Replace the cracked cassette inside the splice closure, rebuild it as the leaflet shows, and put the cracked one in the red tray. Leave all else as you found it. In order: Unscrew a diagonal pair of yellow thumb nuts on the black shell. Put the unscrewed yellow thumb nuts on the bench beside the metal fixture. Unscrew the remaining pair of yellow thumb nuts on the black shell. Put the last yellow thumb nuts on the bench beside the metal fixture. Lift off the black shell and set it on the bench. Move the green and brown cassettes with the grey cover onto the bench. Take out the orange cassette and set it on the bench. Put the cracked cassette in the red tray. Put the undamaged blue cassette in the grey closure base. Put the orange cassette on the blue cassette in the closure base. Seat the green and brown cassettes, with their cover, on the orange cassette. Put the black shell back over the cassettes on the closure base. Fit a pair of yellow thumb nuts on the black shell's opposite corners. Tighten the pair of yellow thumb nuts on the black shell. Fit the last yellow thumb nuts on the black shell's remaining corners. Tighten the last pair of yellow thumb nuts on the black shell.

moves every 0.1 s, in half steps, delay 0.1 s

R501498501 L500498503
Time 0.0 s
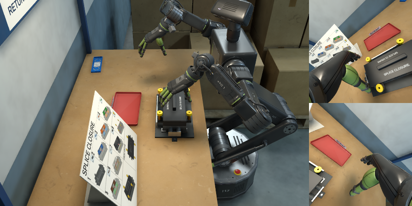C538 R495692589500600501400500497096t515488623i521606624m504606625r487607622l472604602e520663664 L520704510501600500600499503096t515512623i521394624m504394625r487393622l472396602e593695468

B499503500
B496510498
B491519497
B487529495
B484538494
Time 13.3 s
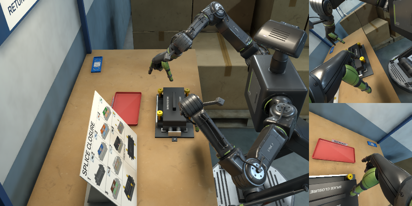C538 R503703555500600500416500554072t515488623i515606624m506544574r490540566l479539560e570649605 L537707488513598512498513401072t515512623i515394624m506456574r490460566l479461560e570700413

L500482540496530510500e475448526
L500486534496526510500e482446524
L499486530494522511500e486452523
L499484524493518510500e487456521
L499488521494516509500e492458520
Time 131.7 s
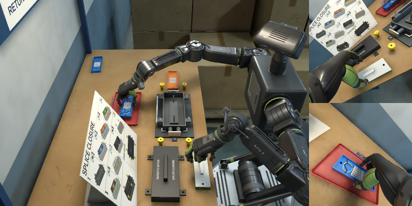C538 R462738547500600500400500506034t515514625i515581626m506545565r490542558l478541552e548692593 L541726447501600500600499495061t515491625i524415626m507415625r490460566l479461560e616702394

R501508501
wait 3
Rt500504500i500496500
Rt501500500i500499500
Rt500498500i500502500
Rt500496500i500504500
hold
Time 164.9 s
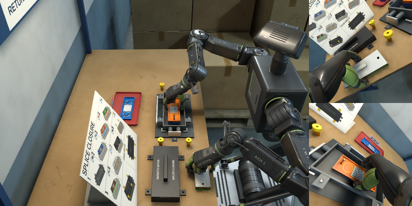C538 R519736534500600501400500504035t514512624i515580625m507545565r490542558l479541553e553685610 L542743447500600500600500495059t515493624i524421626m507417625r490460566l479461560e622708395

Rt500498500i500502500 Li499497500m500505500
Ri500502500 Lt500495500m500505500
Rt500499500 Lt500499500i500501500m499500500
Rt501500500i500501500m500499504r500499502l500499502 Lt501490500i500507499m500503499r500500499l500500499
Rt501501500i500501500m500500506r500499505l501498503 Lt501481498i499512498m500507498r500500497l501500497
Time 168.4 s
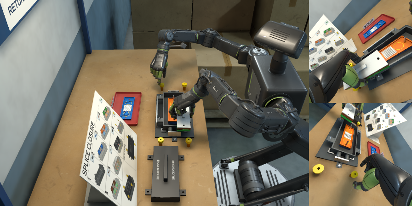C538 R506729586500600501462500407038t515511624i515583625m507544574r490540566l479539560e575701644 L525721511501600499600499496050t515489624i523424625m506424625r490457556l478458551e566659436

L471496615e450486614
L476500599t502476496e461496599
L485510564e474504567
L492518531
L497510509t501477497i499511498
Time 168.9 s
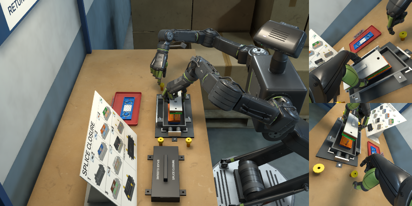C538 R506729586500600500462500407038t515511624i515583625m507544574r490540566l479539560e575701644 L520724534501600499600499496050t515489624i523424625m506424625r490457556l478458551e556658458

hold
Lt501478497
hold
Lm500509497
hold
R501496496 L503498494
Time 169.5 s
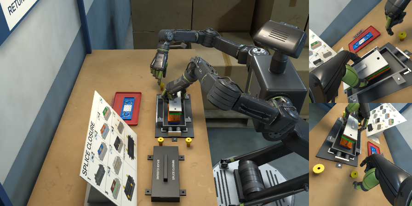C538 R506729586500600500462500407038t515511624i515583625m507544574r490540566l479539560e575701644 L520724534500600499600500495051t515489624i523424625m506424625r490457556l478458551e556658458

R503496494
hold
Lt501477497
R501498499
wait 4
L499506499500500497500
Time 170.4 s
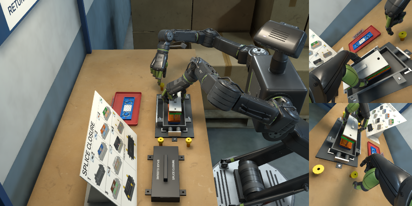C538 R506729585500600500462500407038t515511624i515583625m507544574r490540566l479539560e575701644 L520724534500600499600500495051t515489624i523424625m507424625r490457556l478458551e556658458

L496514499501500496500
L496514499
L499506499
L501502499
L503500500
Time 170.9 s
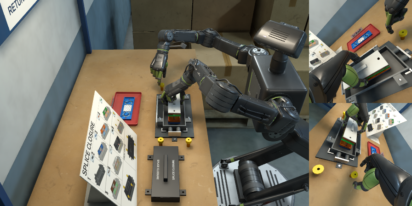C538 R506729585500600500462500407038t515511624i515583625m507544574r490540566l479539560e575701644 L519727534502600500600498495051t515489624i523424625m507424625r490457556l478458551e555660458

L501500499
L500500497
L500500494
L501500496
L503500497
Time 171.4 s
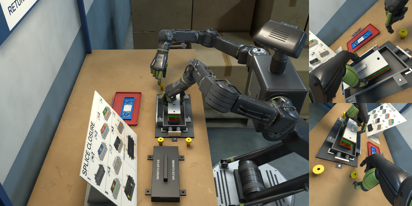C538 R506729585500600500462500407038t515511624i515583625m507544574r490540566l479539560e575701644 L519728534502600500600498495051t514489624i523424625m507423625r490457556l478458551e555661458

L504500499
L504504499
L501508499
hold
hold
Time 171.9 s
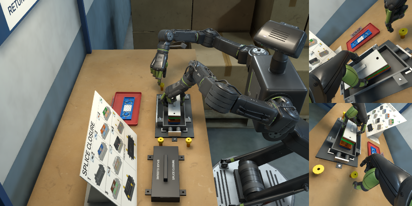C538 R506729585500600500462500407038t515511624i515583625m507544574r490540566l479539560e575701644 L519729534502600500600498495051t514489624i523424625m507423625r490457556l478458551e554661458

hold
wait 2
L501510499
L503520500
L503522500t503476497m499510498
L503524500
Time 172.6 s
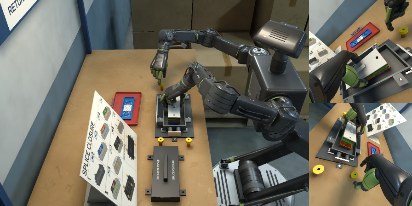C538 R506728585500600500462500407038t515511624i515583625m507544574r490540566l479539560e575701644 L519731534501600500600499496050t513489624i523424625m506424624r490457556l478458551e554662458

L503524500t504474496i500512498m499510498
hold
Lt502478496i499512498m500510498
Lt500487498i500508500m501502501r500499499
Lt499495500i500504501m501496502r500499498l500499498
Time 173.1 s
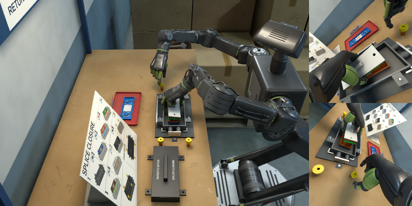C538 R506729585500600500462500407038t515511624i515583625m507544574r490540566l479539560e575701644 L519734534502600500600498496037t516482624i524427624m505433623r490457556l478458551e553664459

Lt499501500i500502501m501493502r499500500l500500501
Lr500502504l501502504
Lr500502506l501503506
L501498499500500500500r500502506l501502505
Lm500498501r500501505l500501504
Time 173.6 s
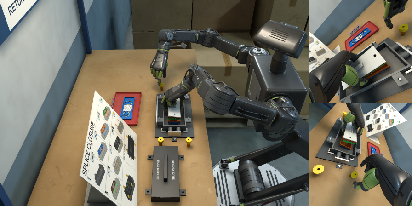C538 R506729585500600500462500407038t515511624i515583625m507544574r490540566l479539560e575701644 L519734534502600500600498496043t515486624i524428626m506429624r490459559l479460553e553664459

hold
hold
L501498499
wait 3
L501498499500500500500
hold
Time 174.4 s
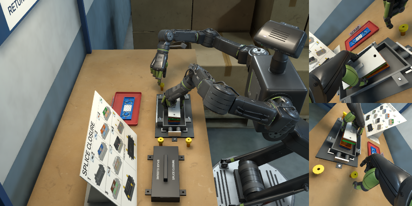C538 R506729585500600500462500407038t515511624i515583625m507544574r490540566l479539560e575701644 L519733534502600499600498496044t515487624i524427626m506428625r490460563l478461557e553663459

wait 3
Lt500498500i500501500
L500502497t500499500i500501500m500499500
Lt500502500i500498500m500498500r500500501
Lt500504500i500495500m500495500r500500499
Lt500509500i500486500m500487501r500500501
